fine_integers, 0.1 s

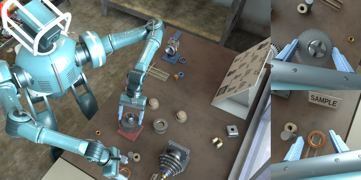R 618 86 53, 25 44 -86, 87 -50 0, 65. L 433 215 96, 35 -35 -87, -71 -70 0, 83. Base. Camera 1018 -89 1172, -53 30 -79, 49 87 0
61776,8584,5285,-24230,-14044,-6581,6474,43255,21478,9565,26370,-11012,7023,8333,0,0,0

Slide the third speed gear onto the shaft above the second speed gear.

61773,8583,5286,-24229,-14044,-6580,6474,43254,21477,9588,26383,-11023,7023,9733,-1,1,0
